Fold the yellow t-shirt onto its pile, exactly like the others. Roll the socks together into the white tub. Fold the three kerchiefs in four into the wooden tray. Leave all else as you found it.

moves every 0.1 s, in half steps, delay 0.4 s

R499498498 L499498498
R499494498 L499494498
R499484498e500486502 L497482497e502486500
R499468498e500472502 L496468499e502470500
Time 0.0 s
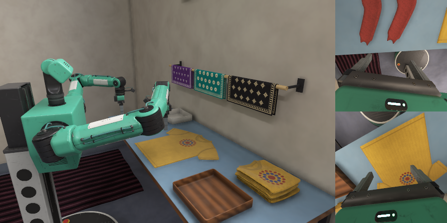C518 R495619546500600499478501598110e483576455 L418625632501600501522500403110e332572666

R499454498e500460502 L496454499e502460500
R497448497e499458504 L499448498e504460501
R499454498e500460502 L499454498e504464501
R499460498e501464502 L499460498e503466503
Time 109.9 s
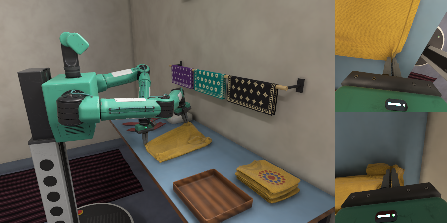C518 R531638605528595514581469549004e494579507 L464657570500600500417500445003e455557651

L496510501
L495518505500500500510
L491514502
L491502496500500500510
L488498491
L488498491500500500510
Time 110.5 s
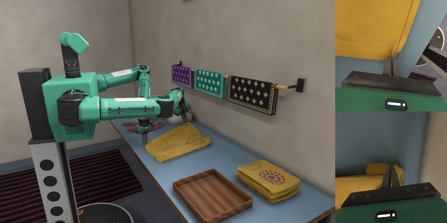C518 R531638606528595514581469549004e494579508 L464658571500600500417500445005e455558651

L488500491
L489496493
L493482496500492500500e498488500
L496468501500486500500e492478506
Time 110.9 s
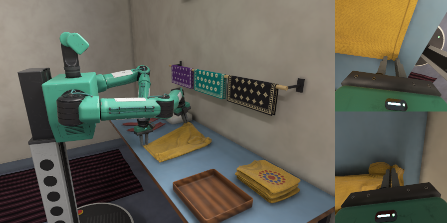C518 R531638606528595514581469549004e494579508 L462659570500600500417500445032e455559651

L496466501500482500500e491476510
L496470501500480500500e492484508
L496478499500474500500
L499484498502466500500
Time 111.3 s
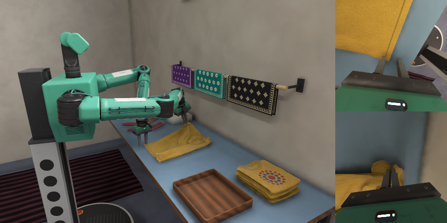C518 R531638606528595514581469549004e494579508 L461657570500600500419500442033e456559651

L497488497502462500500
L497490497500462500500
L497490497500462500500
L497490497500460500503
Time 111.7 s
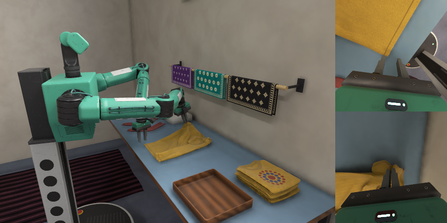C518 R531638606528595514581469549004e494579508 L460652570500600500430500429033e454555653

L497492497502460500500
L497494497502462500500e500500500
L497496497500462500500
L497496497500462500500
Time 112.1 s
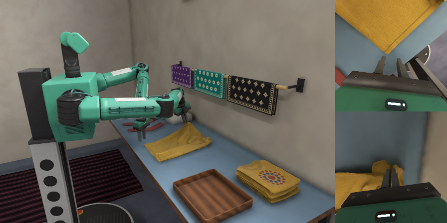C518 R531638606528595514581469549004e494579508 L460650570500600500453500412033e453555654

L499498498500462500500
L499498496502460500500
L499498496502460500500e503502497
L498498493500462500500
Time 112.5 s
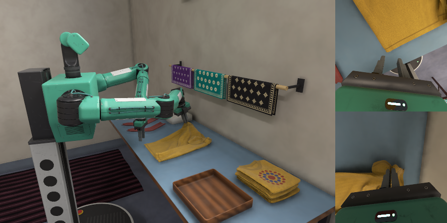C518 R531638606528595514581469549004e494579508 L459649570500600500480500402036e453556654

L499500496500470498500
L499500496500476498500
L499498496500480500500
L497498495500482500500
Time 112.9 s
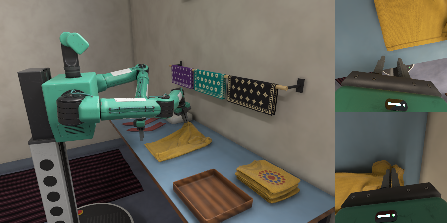C518 R531638606528595514581469549004e494579508 L459649569500600500508500400036e453557654

L499498496500480500500
L499498496502480500500
L499498496502480500500
L499500496500480500500
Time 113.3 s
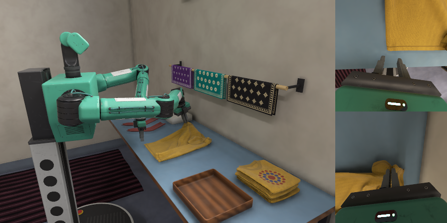C518 R531638606528595514581469549004e494579508 L459649569500600500526500403036e453558654

L499500496500474500500
L500498494500468500500e503500497
L498498493500476500500
hold
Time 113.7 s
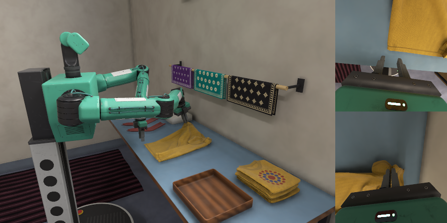C518 R531638606528595514581469549004e494579508 L459649568500600500540500408036e453558654

hold
hold
hold
hold
